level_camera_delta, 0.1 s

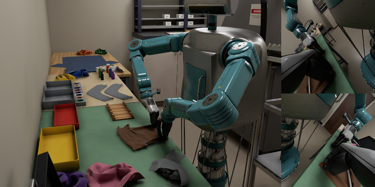R 62 576 1272, 1 100 -4, 31 -4 -95, 0, tips 16 43 122, 21 56 124, 4 54 123. L 107 576 1146, -2 100 4, 34 4 -94, 0, tips 16 -42 122, 21 -56 124, 4 -56 124. Base. Camera 589, 0 31 95, 100 0 0

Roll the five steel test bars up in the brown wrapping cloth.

R498500501501500499500t501511496i500491497m501498499 L500501498500499498500t502488496i500509497m500502499 B500500500
